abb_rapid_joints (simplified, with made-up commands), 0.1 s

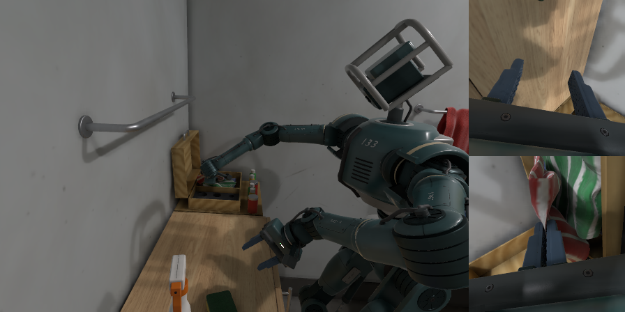R joints 87 26 -122 53 54 -96 39, 586 -452 104, -1 -89 -45, 7 44 -89, 3. L joints 97 57 -126 135 18 -50 -4, 432 152 100, 66 -30 -69, 63 -29 72, 58. Torso joints 391. Base. Camera 513 781 585, -2 -95 -30, -100 1 3
T_ROB_R: MoveAbsJ [86.8,26.4,-122.5,53.1,53.8,-95.6,39.3], v10, fine, tool0;
T_ROB_R: g_MoveTo 3.0;
T_ROB_L: MoveAbsJ [97.4,56.7,-126.5,134.9,18.4,-50.0,-4.2], v10, fine, tool0;
T_ROB_L: g_MoveTo 58.4;
Set_torso [391.4];
Set_base [0.0,0.0,0.0];

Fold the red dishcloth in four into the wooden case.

T_ROB_R: MoveAbsJ [86.3,26.9,-122.7,54.8,53.1,-96.0,41.7], v80, fine, tool0;
T_ROB_R: g_MoveTo 0.0;
Set_base [-0.2,-0.1,0.0];
